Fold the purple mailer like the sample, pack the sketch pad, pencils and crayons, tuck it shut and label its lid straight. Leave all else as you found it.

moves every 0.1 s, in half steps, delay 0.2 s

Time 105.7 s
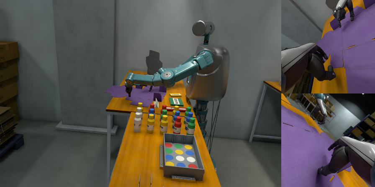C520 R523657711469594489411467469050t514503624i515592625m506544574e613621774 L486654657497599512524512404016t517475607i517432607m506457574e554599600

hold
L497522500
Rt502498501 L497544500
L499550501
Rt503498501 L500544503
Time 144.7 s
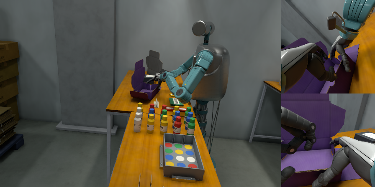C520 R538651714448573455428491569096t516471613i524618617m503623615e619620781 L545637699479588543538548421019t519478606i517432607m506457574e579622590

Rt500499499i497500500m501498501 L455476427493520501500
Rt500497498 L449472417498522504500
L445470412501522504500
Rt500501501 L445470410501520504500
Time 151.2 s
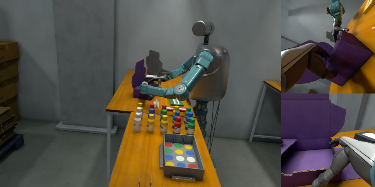C520 R538651714447573456428491569096t516472614i524616618m503622616e619620780 L512646671467569565474559424052t515487624i521419625m504420625e576616584

L500512503490504498500t501495499i500508499m500500499
L499514501490504498500i500507500
L499514501489504497500t502496500
L500516503487504498500t503496500i500506500
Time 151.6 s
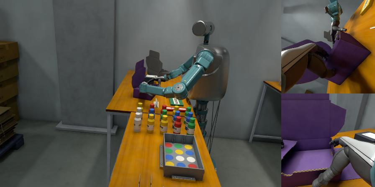C520 R538651714447573456428491569096t516472614i524616618m503622616e619620780 L512647671470573561473555421044t514481624i521421625m504423625e574614584

L500516503486504496500
L500516503486504496500t503496500m500502500
L500518503486504496500
L501518501486504496500t502495500i500503500
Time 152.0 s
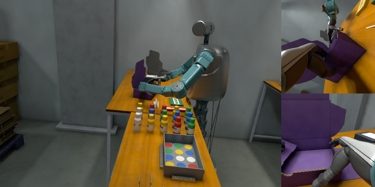C520 R538651714447573456428491569096t516472614i524616618m503622616e619620780 L512650671472579555472548417040t514480624i520425625m504424625e572612585

L501518501486504496500i500504500m500502501
L500516503486504496500t502495499i500504499m500502500e484484506
L500516503486504496500t502493499i500506499m500503500
L500516500486502496500t502492499i500506499
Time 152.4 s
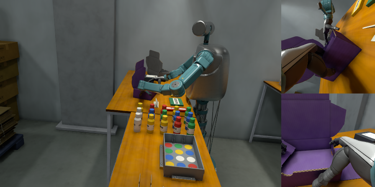C520 R538651714447573456428491569096t516472614i524616618m503622616e619620780 L512653670475584548471540413036t515478624i520427625m504427625e569610586

L501518501487502495500t502492499m500502499
L500516503489504497500t502491498i500505499m500503499
L500516503489504497500t502491498i500506499
L501518504487502495500t502490498m500503500
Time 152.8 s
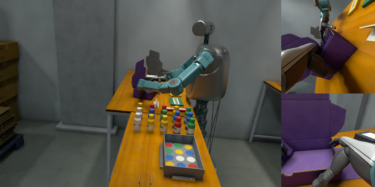C520 R538651714447573456428491569096t516472614i524616618m503622616e619620780 L512656670478589539470532410029t515474623i520431625m504429625e566608587

L501518504487502495500i500506499
L503516503t502493499i500504499
L503512503t502497500i501502500m500500501
Lt502499500i501500500m500499500
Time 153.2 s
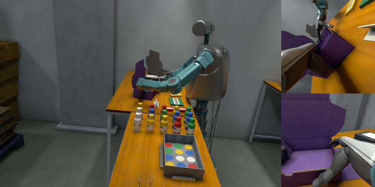C520 R538651714447573456428491569096t516472614i524616618m503622616e619620780 L512658669481593532469525408024t515471623i520433624m504432624e564606589

Lt502500501m500499500
Lt502498500i500502500
R497512497t499499499i497502498m501499500 L497508497t503486497i499509498m500504499
R497514494t499497498i497506495m501501498 L495512494t503480494i499512497m500506498
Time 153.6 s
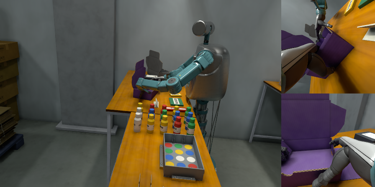C520 R538651714447573456428491569096t516472614i524616618m503622616e619620780 L512659670481593531469524408027t515474623i521432625m504431624e564606589

Ri497508494m501503497 L495510494t503480494i500514496m500507498
Rt500497498i497507495 Lt503482495i500514496m500507498
Ri497506496 L497504500i500513496m500507498
Rt500499499i497504497m502498501 Lt504483495i499514496m500507498
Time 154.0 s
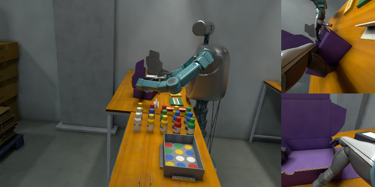C520 R538652713448573455428491569096t515470612i523620615m503625613e619620780 L512660669481593531469524408018t515467622i521435624m504434624e564607589

Ri496504496m503497501 L500502500t504482494i499514496m500507498
Rm503496502 L499502499t504481493i499515495m500508498
Ri495504497m503495502 Lt504480492i500516494m500508497
Ri496504497m503496501 L499500501500500500500t504479492i500516494m501509497
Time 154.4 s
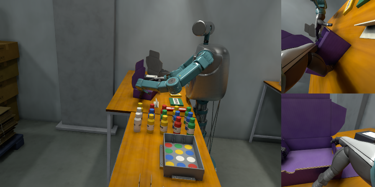C520 R538652713448573455428491569096t516468611i523623612m503628611e619621780 L511660668481593531469524408012t515464622i521438624m504437624e564607589

Rt500505503i497500500m502496502 L500500500
Rt500506504i498499501 L499500499t504478491i499517493m500509496
Lt504477490i498518493m500510496
L500498500t504476490m500510496
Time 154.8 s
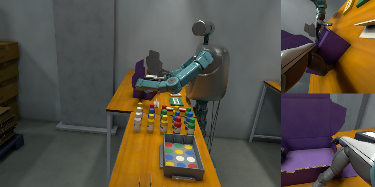C520 R538652713448573455428491569096t515468611i523624611m503629610e619621780 L511660668481593531469524408007t515462622i522441624m505440624e564606589

Rm501496502 L500498500t505476489i498518492m501510496
L499498499t505481493i500514495m500508497
Lt505484494i502512495m500507497
Lt505481492i503514494m500508496
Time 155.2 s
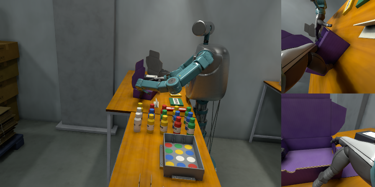C520 R538652713448573455428491569096t515471613i524623612m503629611e619621780 L511660667481593530469524408004t514461622i518443624m504441624e564606589

Lt505481493
Lt504484494i499512495m501507496
Li499512495
hold
L501498499
hold
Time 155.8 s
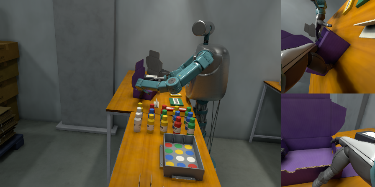C520 R538652713448573455428491569096t515472614i524623612m503629611e619621780 L511660667481593531469524408004t516461623i521443624m505441624e564606589

hold
hold
R496506498t500501500i497500499 L501496499505496512500t503486495i499511496
R494504497t500498498i497502498m501497501 L501494499509492524500t503488496i499509496m499506497
Rt500496496i497503497m501498500 L504496499513490532500t503489496
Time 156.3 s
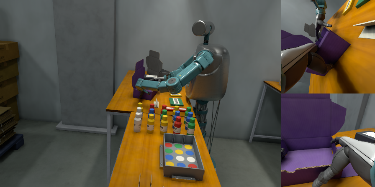C520 R538652713448573455428491569096t515472614i524623612m503629611e619621780 L511660667481593530469524408004t516461623i521443624m505441624e564606589

Rt500496496i498504497m501499500 L503498500513490532500t502492497i500506497m500505497
Rt500497497i497504498m502498501 L501502499510492526500t502495499i500503499m500503498
Rm502496502 L501508499509494522500t499497499i501500500m500502499
Ri496503498 L500516500505496514500t498495499
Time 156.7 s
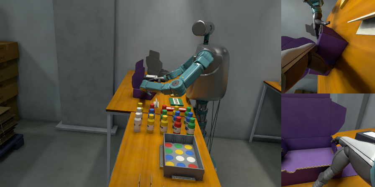C520 R538652713448573455428491569096t515467609i524625611m503630609e618621779 L511659667461585534470524408006t517463623i520444624m504442624e571608582

Rt501500500i496503498m502494503 L501526499t498493498i500502500m500503499
L504536499i499503499m500504499
R497502500500500500500i495503497m503493503 L504542499t499492497m500502500
R497502500m503492504 L504542499t500493498
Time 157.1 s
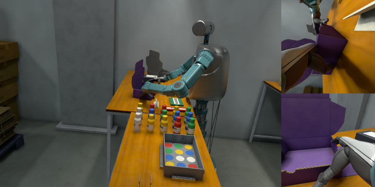C520 R538652713448573455428491569096t515466608i523626610m503631609e618621779 L510659667453580536471525408007t517464624i521443624m504441624e574610580

Ri495503497
Rt500501501i494504497m504491504
R497502500t500502501i497501499m502495502
Rt500503502i500498502m500505497
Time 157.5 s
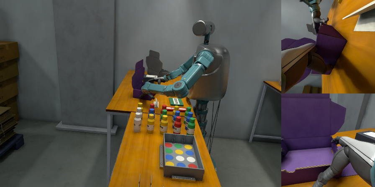C520 R538652713448573455428491569096t516465608i523626610m503631609e618621779 L510659667453581536472525407006t515463623i520443624m504441625e573610581

hold
Ri500499501m502505497
Rm502502500
hold
Rm500500501
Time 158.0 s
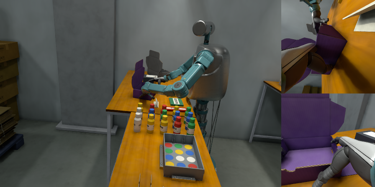C520 R538653713448573455428491569096t516468610i523624612m503635606e618621779 L510659667454581536472525407006t515463623i520443624m504441625e573610581

Rm499501500
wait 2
Rm500501500
hold
Rm500501500
Rm500501500
R497500503m500502499 L504538499
R505488509 L504532499e508510500
R513474515 L504526499
R516458518m500501500 L504524499
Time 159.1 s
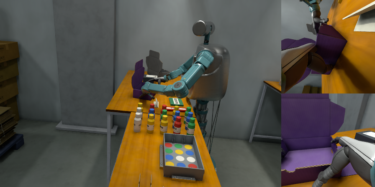C520 R538652713448573455428491569096t516468610i523624612m504639606e618621779 L510659667454581536472525407006t515463623i520443624m504441625e573610581

R512446516m500499502
R505430514m501499502e486472521
R498422513m501499502e475470517
R495448507m501499502e482480510
